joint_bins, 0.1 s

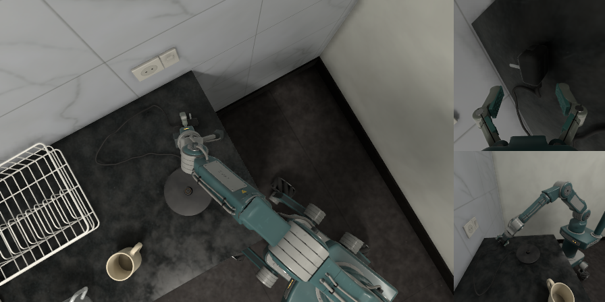R joints 3 47 79 -49 23 -11, 737 -94 891, 57 -33 -76, -55 53 -64, 63. Base. Camera 508 -24 1902, 7 -9 -99, -78 -62 0

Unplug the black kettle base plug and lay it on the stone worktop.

127 121 134 130 130 126 255 128 128 128
